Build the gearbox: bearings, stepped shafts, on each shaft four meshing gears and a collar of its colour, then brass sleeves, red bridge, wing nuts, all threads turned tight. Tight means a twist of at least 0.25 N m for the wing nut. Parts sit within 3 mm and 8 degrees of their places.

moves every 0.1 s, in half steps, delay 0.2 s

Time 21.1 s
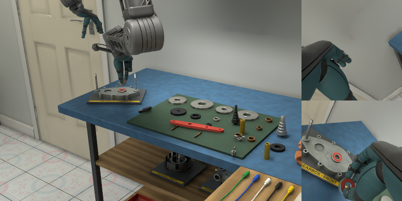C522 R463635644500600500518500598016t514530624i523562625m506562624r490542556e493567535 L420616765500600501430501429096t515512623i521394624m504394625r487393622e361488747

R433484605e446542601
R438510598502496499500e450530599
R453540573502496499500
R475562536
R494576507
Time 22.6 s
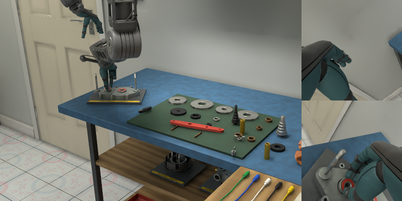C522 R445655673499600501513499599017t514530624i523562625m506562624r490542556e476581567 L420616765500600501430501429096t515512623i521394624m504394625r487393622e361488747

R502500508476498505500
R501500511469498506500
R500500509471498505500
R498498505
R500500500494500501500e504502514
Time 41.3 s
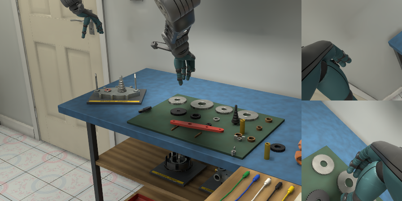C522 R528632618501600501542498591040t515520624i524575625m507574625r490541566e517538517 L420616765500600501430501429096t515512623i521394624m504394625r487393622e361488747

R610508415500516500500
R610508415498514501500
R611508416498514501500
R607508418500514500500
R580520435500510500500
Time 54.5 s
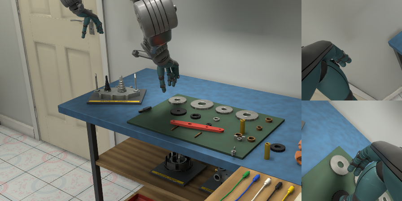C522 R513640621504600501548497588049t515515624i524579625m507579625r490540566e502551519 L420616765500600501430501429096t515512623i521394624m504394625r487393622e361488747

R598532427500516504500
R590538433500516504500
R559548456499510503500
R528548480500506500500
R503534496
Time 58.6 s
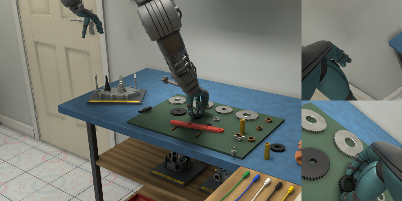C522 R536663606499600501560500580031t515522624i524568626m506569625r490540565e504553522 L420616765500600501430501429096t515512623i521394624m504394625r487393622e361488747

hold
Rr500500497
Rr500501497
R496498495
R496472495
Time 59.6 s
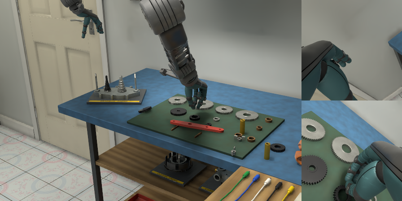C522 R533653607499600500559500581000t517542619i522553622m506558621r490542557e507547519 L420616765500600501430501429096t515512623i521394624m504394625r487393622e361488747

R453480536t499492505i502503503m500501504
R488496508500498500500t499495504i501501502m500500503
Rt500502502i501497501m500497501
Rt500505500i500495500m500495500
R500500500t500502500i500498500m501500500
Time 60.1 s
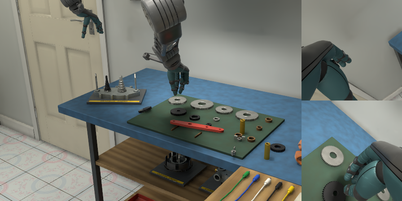C522 R519643618499600500551500586007t515535624i524556626m506558626r490540566e507547519 L420616765500600501430501429096t515512623i521394624m504394625r487393622e361488747

R512504488500502500500t500486500i500517500m500515500
R527510472500504500500t500476500i500524500m500523500
R548518451499508498500i500520500m500520500
R563522437499510498500i500513499
R567526431500512500500
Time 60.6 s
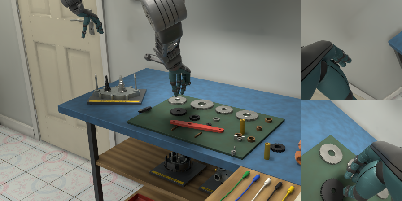C522 R521644616499600500552500585025t515527625i524566626m506568626r490540566e508546518 L420616765500600501430501429096t515512623i521394624m504394625r487393622e361488747

R567528431500510500500
R548532448500508500500
R528536471499506498500
R509528491
R502514499
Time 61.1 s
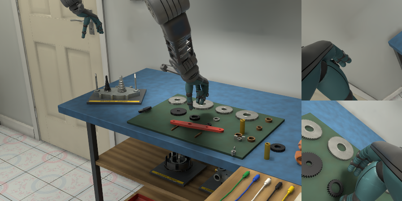C522 R536651600500600500559500581049t515515625i524579625m507578626r490540566e509541515 L420616765500600501430501429096t515512623i521394624m504394625r487393622e361488747

R502502499
hold
hold
R490514511502500499500
R482528522504502500500
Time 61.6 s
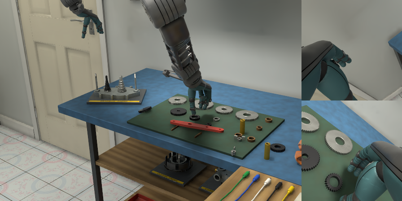C522 R537654599500600500560500580049t515515625i524579625m507578626r490540566e507543516 L420616765500600501430501429096t515512623i521394624m504394625r487393622e361488747

R480536523504502500500
R489532514504500498500
R498528505
R498526501
R499516503
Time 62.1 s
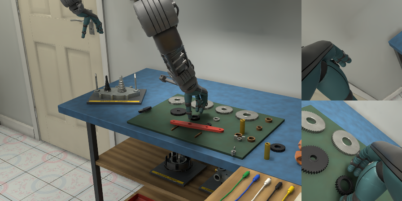C522 R534660602501600502561498580049t515515625i524579625m507578626r490540566e502550519 L420616765500600501430501429096t515512623i521394624m504394625r487393622e361488747

hold
hold
Rt501502500
hold
R499506498500500500500t501507500i500495500m500494500
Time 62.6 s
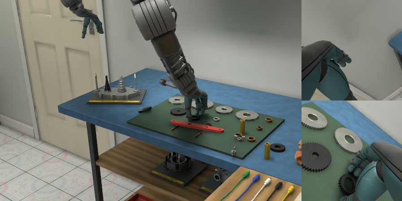C522 R534663603501600502561498580050t514513624i524579625m507578626r490540566e501552520 L420616765500600501430501429096t515512623i521394624m504394625r487393622e361488747

R500508500498500501500t500506500
R500508500498500501500i500495500m500494500
Ri500496500m500494500
R500506500500500500500i500496500
Rt500501500i500496500m500494500
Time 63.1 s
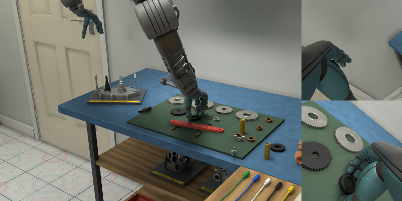C522 R534663603500600501560500580044t515514625i524574625m507573625r490540566e502552520 L420616765500600501430501429096t515512623i521394624m504394625r487393622e361488747

Ri500496501m500494500
Ri500496501m500494500
Ri500495500m500494500
Ri500492499m500493499
Ri499492499m499493499
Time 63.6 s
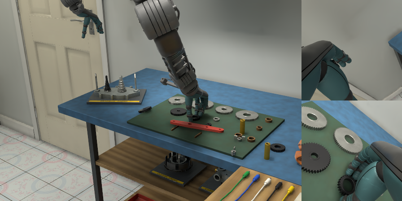C522 R535663603500600501560499580039t515514625i524568626m507568626r490540566e503552521 L420616765500600501430501429096t515512623i521394624m504394625r487393622e361488747

R492508493m499493499
Ri499500500m500494500
Rt501507499i499496499m500498499r500500499
Rt502518497i499492497m500494497r500500497
Rt502527494i498487496m499490495
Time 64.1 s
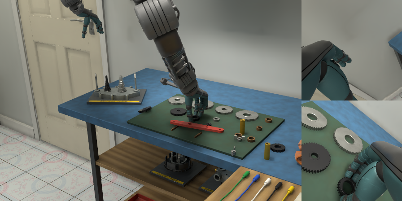C522 R535663603500600501560499580032t514515624i524562626m506563626r490540566e502552521 L420616765500600501430501429096t515512623i521394624m504394625r487393622e361488747

Rt502528494i498485495m499488495r500500497
Rt502528494i498485495m499487495r500500497
Rr500500497
Rr500500497
Ri497485495r500500497
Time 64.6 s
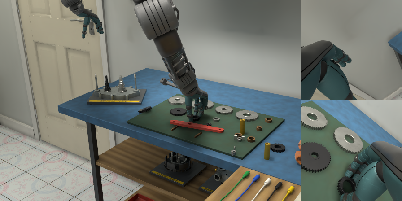C522 R535663603500600501561499580029t515518624i524562626m505562625r490540562e502552520 L420616765500600501430501429096t515512623i521394624m504394625r487393622e361488747

hold
Rr500501497
R495490498
R495458498500498500500e523466483
R482428513500494500500t501527493r500501499
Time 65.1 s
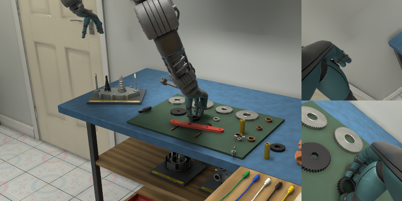C522 R535663603500600501561499580029t515518624i524562626m505562625r490541558e502552521 L420616765500600501430501429096t515512623i521394624m504394625r487393622e361488747

R457412536500488500500
R423422561500486500500
R401442576500484500500
R395458583500484500500
R393464586500482500500
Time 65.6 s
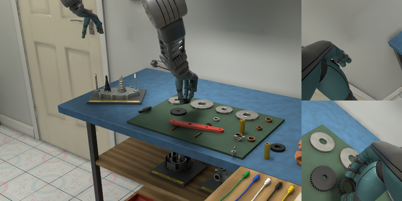C522 R524646611500600501554499584029t513518624i524562626m505562626r490542556e507544516 L420616765500600501430501429096t515512623i521394624m504394625r487393622e361488747

R392466585501482502500
R392466585501482502500e471558542
R394466584501484502500e468560549
R394466586500484500500e460564556
R392466585500484500500e455562563
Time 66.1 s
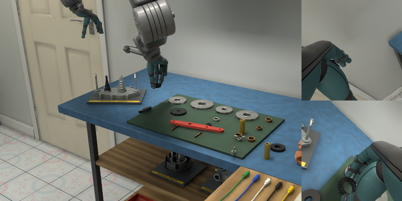C522 R497637632500600501541499591029t513518624i524562626m505562626r490542556e501555523 L420616765500600501430501429096t515512623i521394624m504394625r487393622e361488747

R392466585500482500500
R392466585501482502500
R394468586501482502500
R392470585501484502500
R393474586500484500500
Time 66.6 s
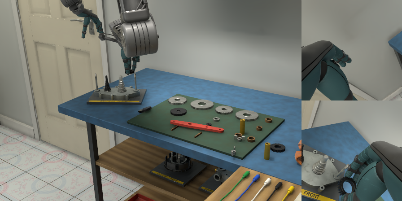C522 R470628654499600501527499596029t513518624i524562626m505562626r490542556e489571540 L420616765500600501430501429096t515512623i521394624m504394625r487393622e361488747

R402498578500484500500t504527493r500501500e453530587
R423536561500486500500
R453562536501488502500
R478566515501494502500
R496550502
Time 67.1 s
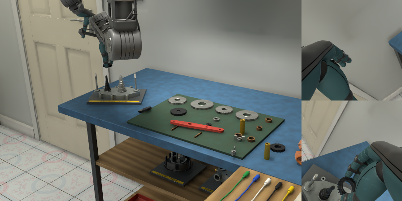C522 R446629672500600501514499599029t514518624i524562626m505562626r490543556e476580561 L420616765500600501430501429096t515512623i521394624m504394625r487393622e361488747

R502526499
R502508499
hold
hold
R501502502
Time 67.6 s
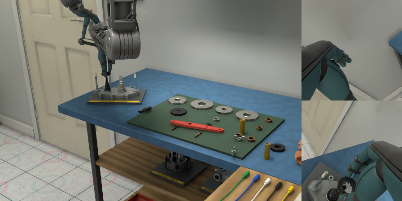C522 R445637673499600501512499599029t514518624i524562626m505562626r490543556e475580564 L420616765500600501430501429096t515512623i521394624m504394625r487393622e361488747

R500502504503500501500
R500502504
R501504502
R500520500
R501536502
R500546500
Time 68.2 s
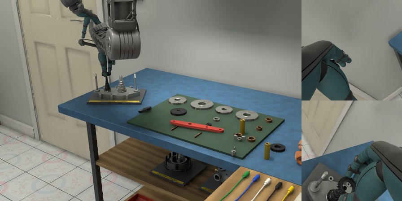C522 R445638674498600502512498599029t514518624i524562626m505562626r490543556e475580564 L420616765500600501430501429096t515512623i521394624m504394625r487393622e361488747

R500548500
R500540500
R500532500
R501522502
R500520500t502527493i497484494
